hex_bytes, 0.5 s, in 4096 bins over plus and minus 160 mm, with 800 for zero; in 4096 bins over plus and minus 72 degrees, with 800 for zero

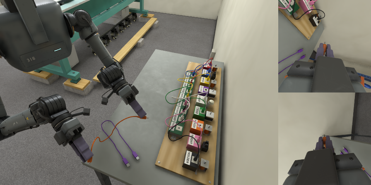R -171 514 235, 62 45 -64, -56 83 5, 12. L 11 514 407, 62 45 -64, 3 -83 -56, 12. Base. Camera 734, 0 69 72, 100 0 0

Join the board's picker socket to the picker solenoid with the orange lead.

800800800800800800FFF800800800800800800FFF7F6815804
